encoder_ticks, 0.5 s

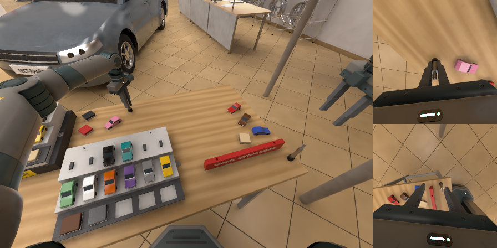R joints 93 77 -77 105 95 -105 119, 504 -518 233, 0 1 -100, -100 -1 0, 64. L joints 83 32 -90 56 87 -84 -81, 771 333 47, 0 0 -100, -97 26 0, 15. Torso joints 672. Base. Head 0 48. Camera 135 -1 595, 67 0 -75, 0 -100 0
3107,2919,1174,3241,3134,854,3400,64,2997,2415,1029,2687,3038,1091,1128,15,672,0,0,2048,2048,2594

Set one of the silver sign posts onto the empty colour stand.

3107,2920,1175,3243,3135,853,3401,64,3025,2484,1041,2815,3042,1050,1292,0,672,0,0,2048,2046,2594
